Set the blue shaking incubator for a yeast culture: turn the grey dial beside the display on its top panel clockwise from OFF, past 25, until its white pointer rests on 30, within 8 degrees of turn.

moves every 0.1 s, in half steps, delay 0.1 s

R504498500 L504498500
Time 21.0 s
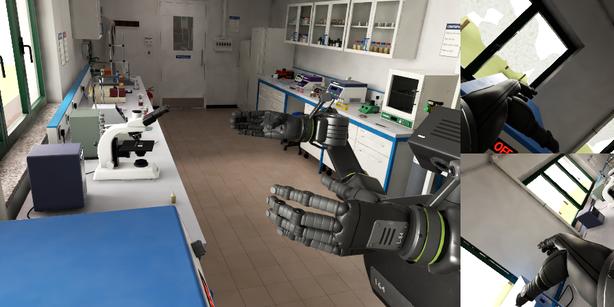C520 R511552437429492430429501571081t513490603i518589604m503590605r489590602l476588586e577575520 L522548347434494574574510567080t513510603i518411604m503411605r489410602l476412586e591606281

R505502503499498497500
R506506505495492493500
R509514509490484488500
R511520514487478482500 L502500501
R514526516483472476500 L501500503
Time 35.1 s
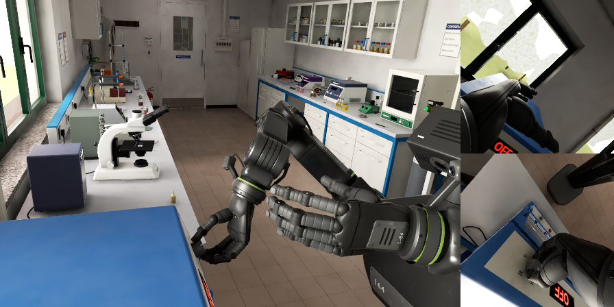C520 R489598388418535454539592499019t515524604i517555604m503556604r490554602l477555592e534563476 L522548347433494574574510567080t513510603i518411604m503411605r489410602l476412586e591605281

R505504498457518487500
R505504498455518486500
R505504498455518486500e496528534
R505504498455518486500
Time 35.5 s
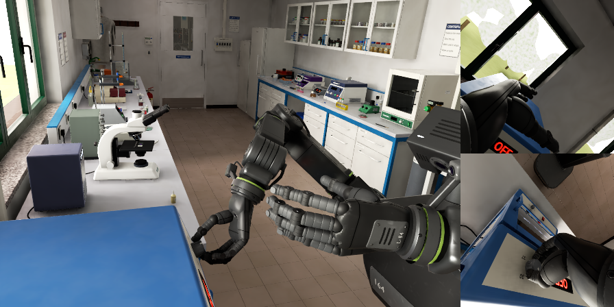C520 R489598388416530455544586475019t515524604i517555605m503556604r490554602l477555592e534566482 L522548348433494574574510567080t513510603i518411604m503411605r489410602l476412586e591605281

R505504498455518486500
R505504498455518486500
R506504496457518487500
R506504496455518486500
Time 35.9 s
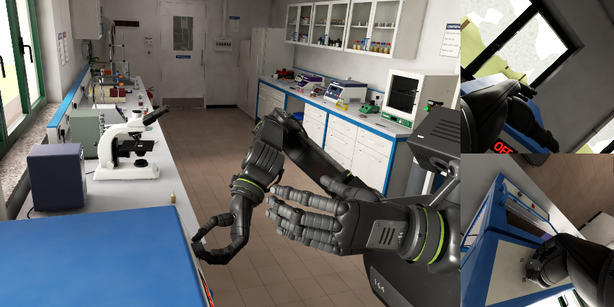C520 R489598388413525457546574451019t514524604i517555605m503556604r490554602l477555592e534570487 L522548348433494574574510567080t513510603i518411604m503411605r489410602l476412586e591605281

R506504496455518486500e497526523
R505504496455516486500
R505502496455516486500
R506502496455516486500t500523491m501494498
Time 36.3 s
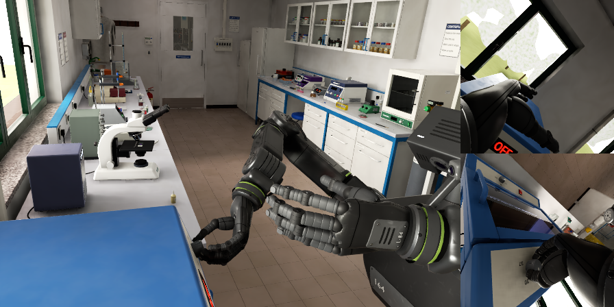C520 R489599388411522460544557431019t514525604i517555605m503557604r490554602l477555592e535573491 L522548348434494574574510567080t513510603i518411604m503411605r489410602l476412586e591605281

R506502496455516486500
R505502496457518487500
R505502496457518487500
R505500496459516488500
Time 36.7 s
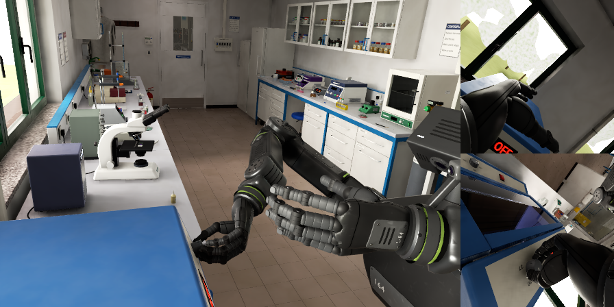C520 R489599387409519464541536416019t513525604i517555605m503557604r490554602l477555592e533579494 L522548348433494574574510567080t513510603i518411604m503411605r489410602l476412586e591605281

R505500496463514490500
R505498496471510492500
R504498497479508494500t503523491
R504498497
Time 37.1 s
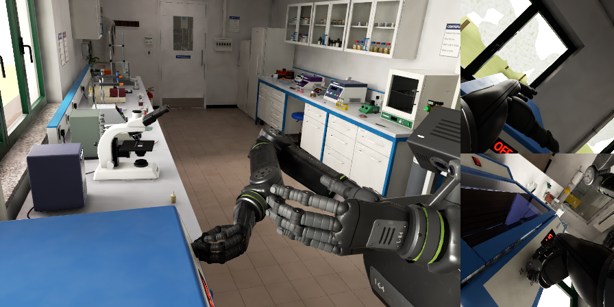C520 R489599387407518468534515407019t512525604i517555605m503557605r490554602l477555592e531586495 L522548348433494574574510567080t513510603i518411604m503411605r489410602l476412586e591605281

hold
hold
R504500497497500501500
hold
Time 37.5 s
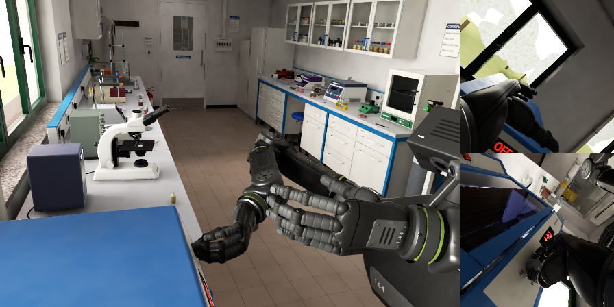C520 R489599387407518469533510406019t514525604i517555605m503557605r490554602l477555592e530588496 L522548348433494574574510567080t513510603i518411604m503411605r489410602l476412586e591605281

hold
hold
hold
R505498498t501512497i500495499m500497499
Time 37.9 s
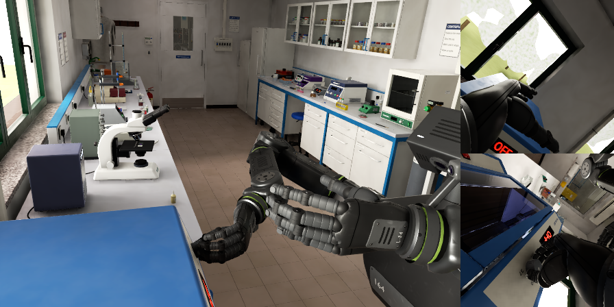C520 R489599387406517469533510406019t514525604i517555605m503557605r490554602l477555592e530589496 L522548348433494574574510567080t513510603i518411604m503411605r489410602l476412586e591605281

Rt500501500i500499500m500499500
Rt500499500i500501500m500501500r500501500l500501500
R506498501t500501500
R508498502t500501499i500501500m500501500
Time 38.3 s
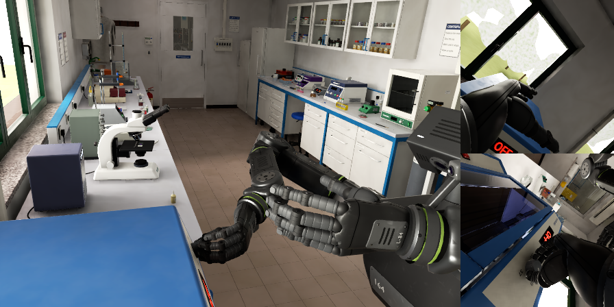C520 R490599387406517469533510406022t514522604i517556605m503557605r490554602l477555592e530589496 L522548347433494574574510567080t513510603i518411604m503411605r489410602l476412586e591605281

R510496503r500501500l500501500
R513494502t500494499i500506500m500506500r500508500l500508500
R518492505t499495500i500504500m500504500r500507500l500507500
R531488509t499489500i500509500m500509500r500511500l500511500
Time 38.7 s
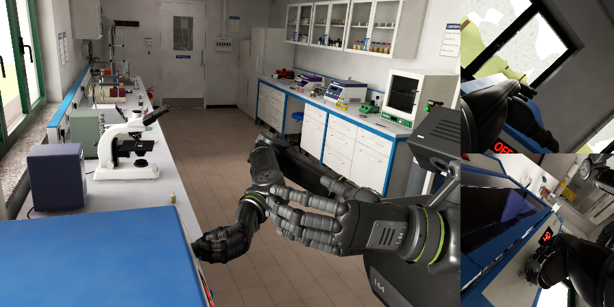C520 R490599387406517469533509406025t514521604i517558605m503559605r490556602l477558592e530588496 L522548347433494574574510567080t513510603i518411604m503411605r489410602l476412586e591605281

R545482514502500501500t499496501i500505501m500504501r500505500l500505500
R560474519510496503500t500493501i500509501m500508501r500508500l500508500
R573468524518492505500t500498500i500504500m500503500r500503500l500503500 L504498502
R579466525526490507500t500493500i500507500m500508500r500507500l500507500
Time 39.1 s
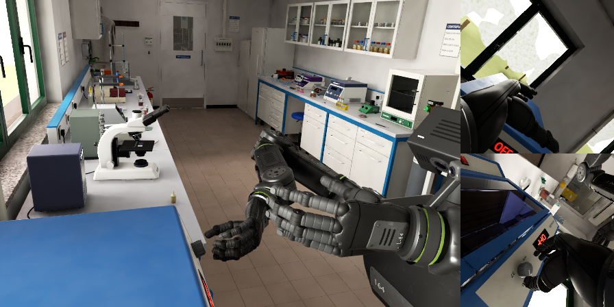C520 R496596389407517469533511406042t513513604i517567606m503567605r490566602l476568592e532587498 L522548347434494574574510567080t513510603i518411604m503411605r489410602l476412586e591605281

R579466525528490507500t500491500i500508500m500508500r500509500l501505500
R572472521526490506500i500506500m500506500r500508500
R558476518520490506500l500503499
R543482513514494503500l500503499
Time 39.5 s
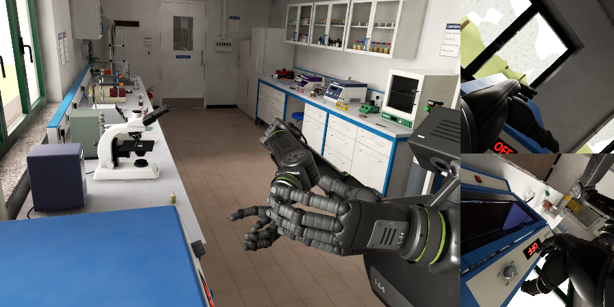C520 R508591392408518466537525411059t513504604i518576606m503576605r490576603l477575592e539579501 L522548347434494574574510567080t513510603i518411604m503411605r489410602l476412586e591605281

R527488509510496503500
R515494506
hold
hold
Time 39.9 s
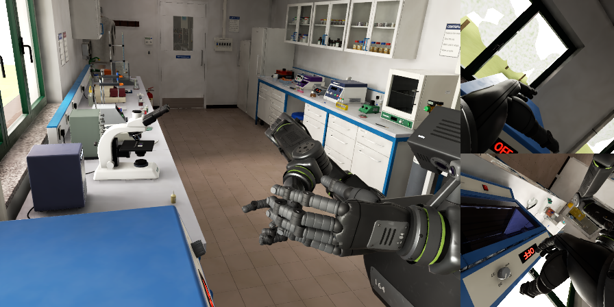C520 R514589394408519465539531414061t513502604i518576605m503576605r490577602l477578591e542576502 L522548347433494574574510567080t513510603i518411604m503411605r489410602l476412586e591605281

R504498502
hold
hold
hold
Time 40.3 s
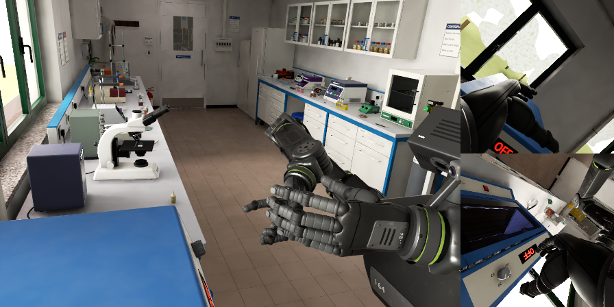C520 R514589394408519465540532414061t513502604i518576605m503576605r490577602l477578591e542576502 L522548347433494574574510567080t513510603i518411604m503411605r489410602l476412586e591605281

hold
R504498502
hold
hold
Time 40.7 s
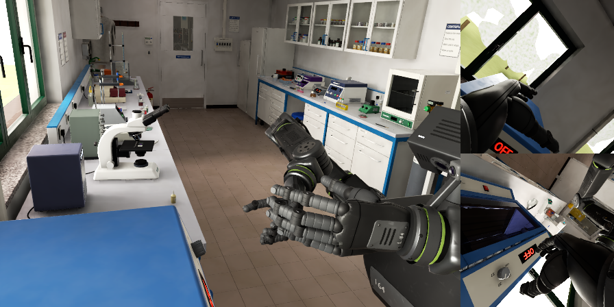C520 R514589394408519465540532414061t513502604i518576605m503576605r490577602l477578591e542576502 L522548347433494574574510567080t513510603i518411604m503411605r489410602l476412586e591605281

R504498502
hold
hold
hold
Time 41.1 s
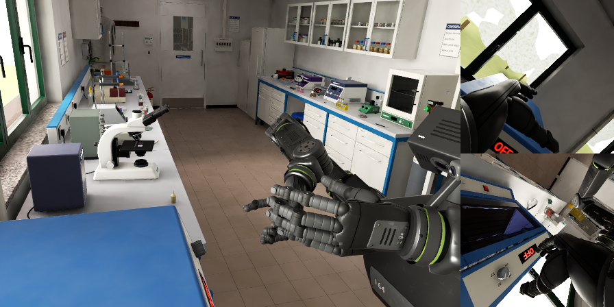C520 R514589394408519465540532414061t513502604i518576605m503576605r490577602l477578591e542576502 L522548347433494574574510567080t513510603i518411604m503411605r489410602l476412586e591605281

hold
hold
hold
hold
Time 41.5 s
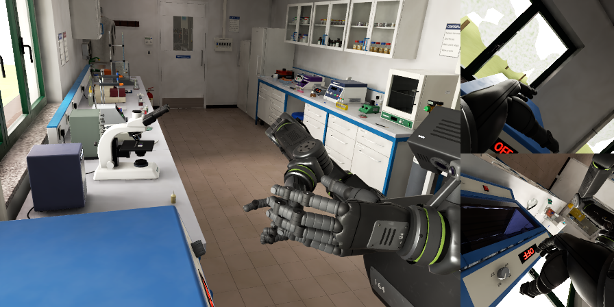C520 R514589394408519465540532414061t513502604i518576605m503576605r490577602l477578591e542576502 L522548347433494574574510567080t513510603i518411604m503411605r489410602l476412586e591605281

hold
hold
hold
hold
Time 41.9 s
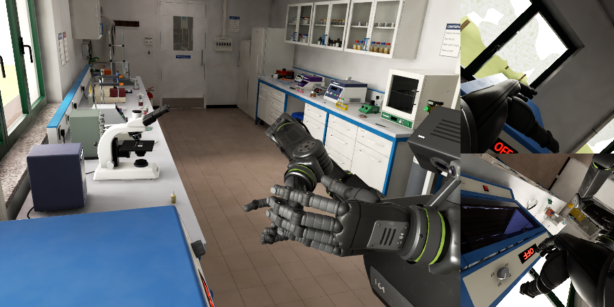C520 R514589394408519465540532414061t513502604i518576605m503576605r490577602l477578591e542576502 L522548347433494574574510567080t513510603i518411604m503411605r489410602l476412586e591605281

hold
hold
hold
hold
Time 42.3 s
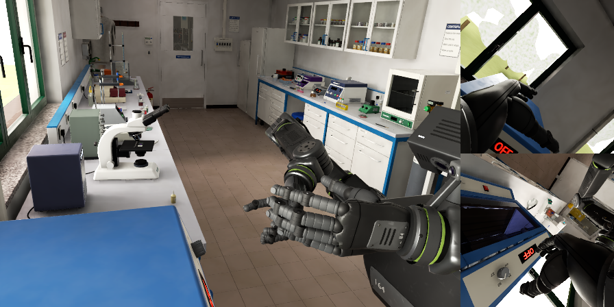C520 R514589394408519465540532414061t513502604i518576605m503576605r490577602l477578591e542576502 L522548347433494574574510567080t513510603i518411604m503411605r489410602l476412586e591605281

done
